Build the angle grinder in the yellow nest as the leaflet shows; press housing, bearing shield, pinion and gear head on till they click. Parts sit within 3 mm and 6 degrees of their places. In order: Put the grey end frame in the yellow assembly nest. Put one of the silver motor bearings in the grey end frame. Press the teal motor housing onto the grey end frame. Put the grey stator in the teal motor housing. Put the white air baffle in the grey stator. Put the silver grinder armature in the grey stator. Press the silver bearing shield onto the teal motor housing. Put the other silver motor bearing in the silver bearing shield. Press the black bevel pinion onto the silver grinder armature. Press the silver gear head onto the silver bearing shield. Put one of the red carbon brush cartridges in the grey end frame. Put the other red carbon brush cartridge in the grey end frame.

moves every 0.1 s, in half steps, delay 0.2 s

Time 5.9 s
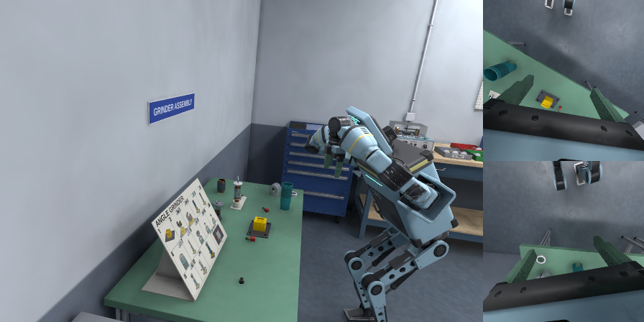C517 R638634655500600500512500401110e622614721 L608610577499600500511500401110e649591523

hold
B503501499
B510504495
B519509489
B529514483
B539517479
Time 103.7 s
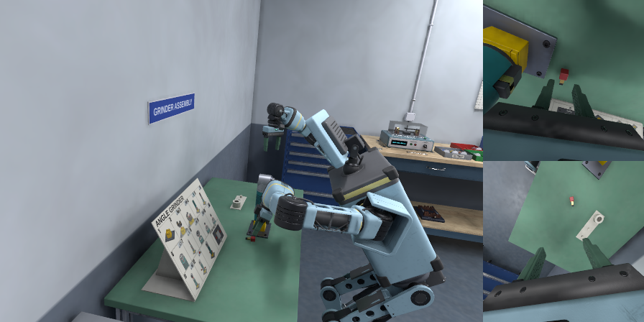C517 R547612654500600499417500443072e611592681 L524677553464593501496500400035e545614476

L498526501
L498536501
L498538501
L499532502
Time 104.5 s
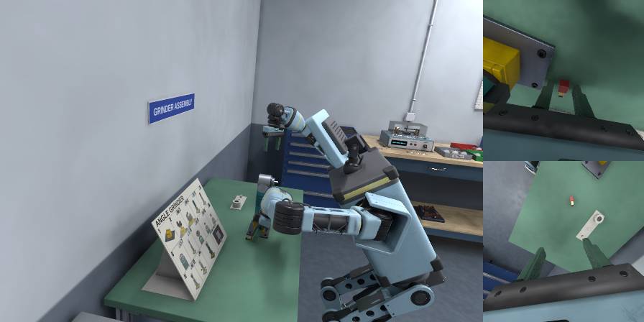C517 R547612654500600500417500444072e610592681 L524687553464593501496500400035e544620478

L500498500500500500474
hold
L500500500
hold
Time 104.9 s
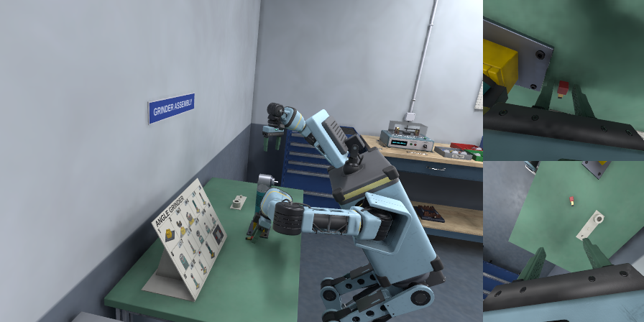C517 R547612654500600500417500444072e610592681 L524687553464593501496500400024e544620477

hold
hold
L500480500e502484501
L501462498501496498500e504470501
L503458490500482492500e503474497
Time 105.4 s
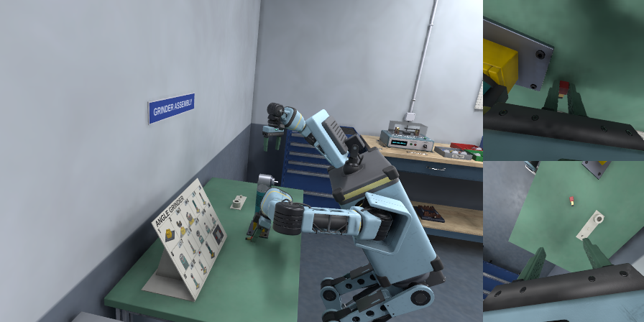C517 R547612654500600500417500444072e610592681 L524687553464593501496500400017e544618477

L508468481501464482500
L512484472504444472500
L514494467507428469500
L515496463510418474500
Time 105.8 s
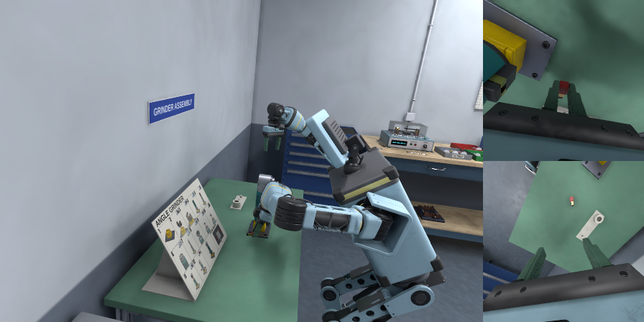C517 R547612654500600500417500444072e610592681 L525679551473596497515501401017e545615476

L513490462510414480500e508500467
L509486461508412488500e510494465
L507486462506410495500e513494464
L507484462502410499500e513494464
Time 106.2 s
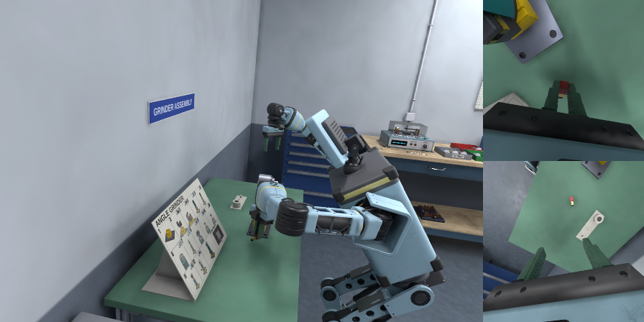C517 R547612654500600500417500444072e610592681 L528677543494600494569500428017e547616470

L506484464500410500500e514490467
L506484466500410500500e513490470
L507484471500410500500e514486475
L504482478500410500500
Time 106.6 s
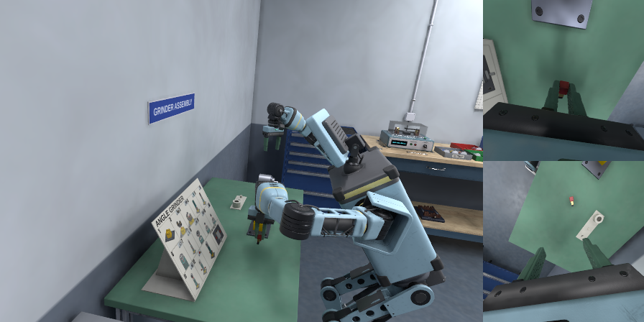C517 R547612654500600500417500444072e610592681 L529674535499600494599500487017e550614463

L506486487498410499500
L504482499498410501500
L504486507499410502500
L504488516500410500500e499484510
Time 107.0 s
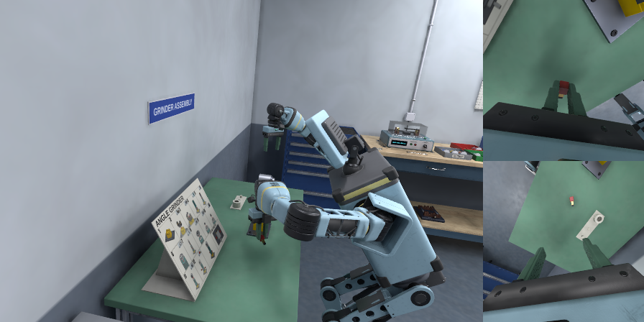C517 R547612654500600500417500444072e610592681 L530671531503600495590500544017e551612460

L503488524500410500500e497480516
L504488535498410499500e495480524
L505490541498410499500e492486529
L503494540499410496500e492490527
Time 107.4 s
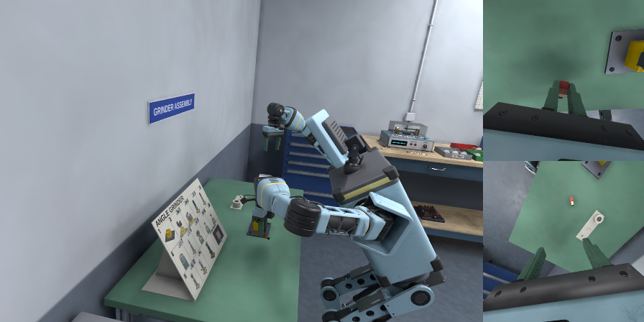C517 R547611654500600500417500444072e610592681 L531668534505600497543500590017e551609462

L501496540502410494500e495486526
L499502539503410488500
L496500543506410487500
L495506544511412484500
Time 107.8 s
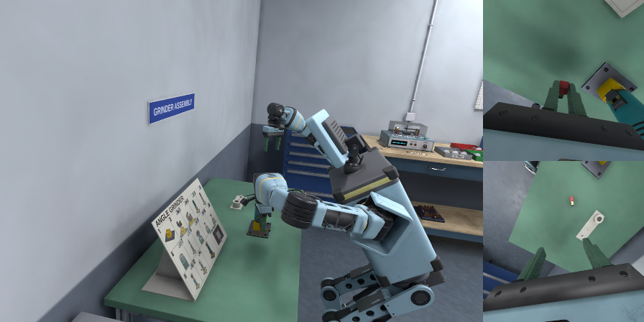C517 R547612654500600500417500444072e610592681 L532667542509600502477500597017e549606468

L493508544515414484500
L490510541519418485500
L487510538522424490500e506504481
L490506528519442493500
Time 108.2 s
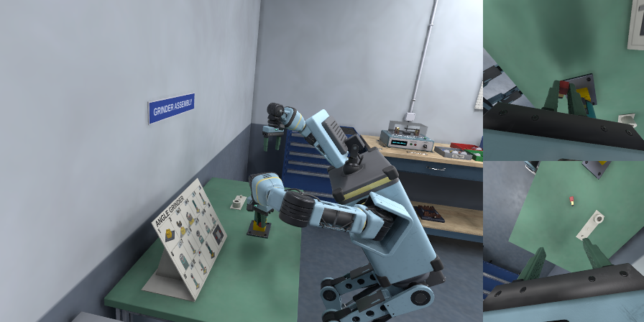C517 R547612654500600500417500444072e610592681 L531668553514597520418500557017e548609469

L494502519512464495500
L497502510505482497500
hold
hold
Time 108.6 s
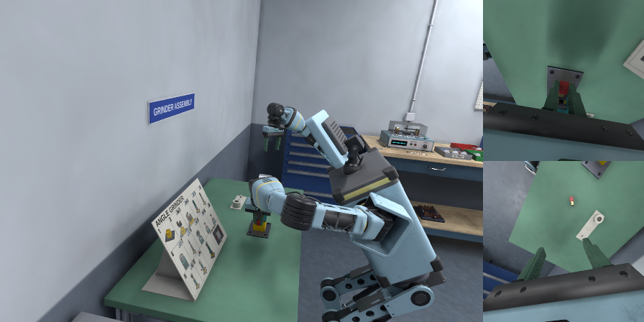C517 R547612654500600500417500444072e610592681 L529669558509593535403500525017e549609467

hold
L500500508
L501500517
L501500517
L500500513
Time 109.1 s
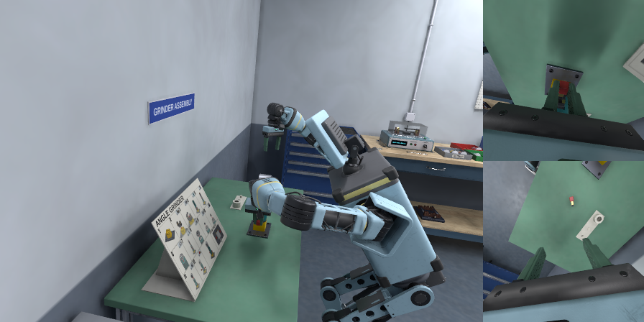C517 R547612654500600500417500444072e610592681 L529669559508593535402500522017e549609468

L502500509
L502500507
L500500506502500501500
hold
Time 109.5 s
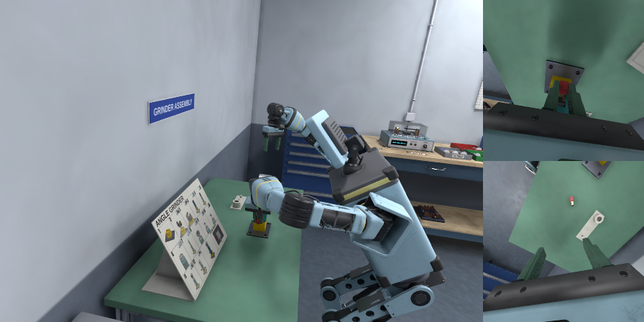C517 R547612654500600500417500444072e610592681 L529669562508593535402500522017e548608470

hold
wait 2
L500498500
L501498496
L501498498
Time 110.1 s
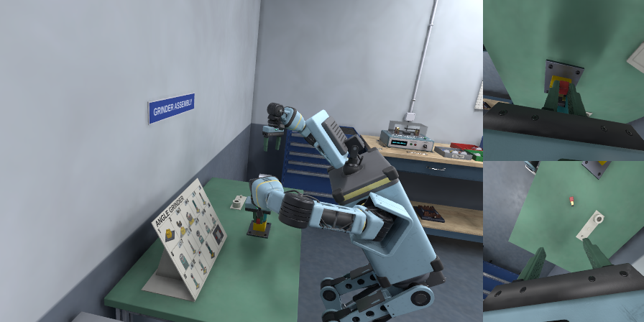C517 R547612654500600500417500444072e610592681 L529669562508593535403500522017e548609470

L499500502
L500500506
L500500506
hold
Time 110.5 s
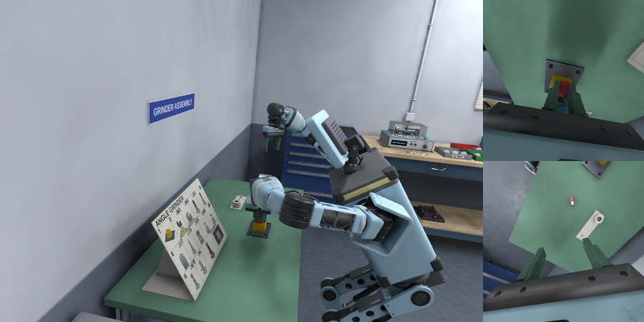C517 R547612654500600500417500444072e610592681 L529669562508593536402500522017e548609470

L501500502
hold
hold
L502500509
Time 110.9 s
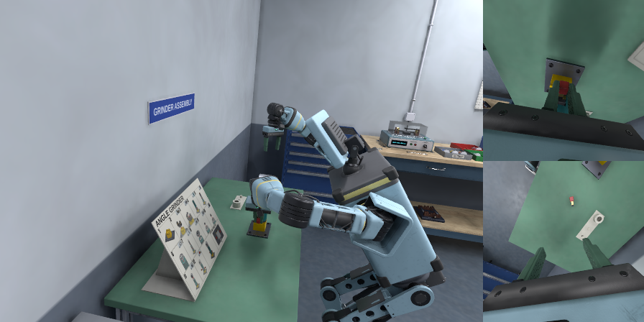C517 R547612654500600500417500444072e610592681 L529669563508593536402500522017e548609470

L503500518
L504500520
L505500518
L504500514
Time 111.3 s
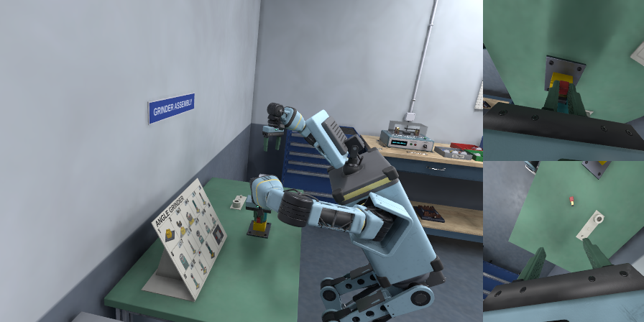C517 R547612654500600500417500444072e610592681 L530669565508593536402500522017e548608472

L502500509
L501500504
hold
hold
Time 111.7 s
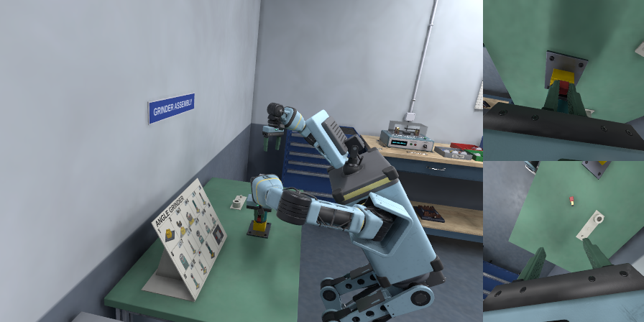C517 R547612654500600500417500444072e610592681 L530669568508593536402500522017e547608475

L501500502
L501500504
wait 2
L499500502
L500500500500500500515
L500500500500500500512
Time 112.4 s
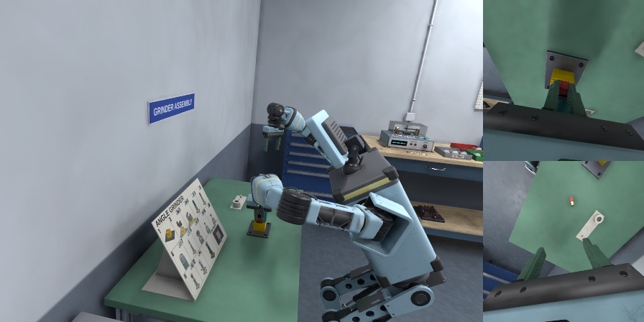C517 R547612654500600500417500444072e610592681 L530669568508593535402500522017e547608475

hold
hold
R501502498500500500464 L499498498
R500518494504500501500 L499484496
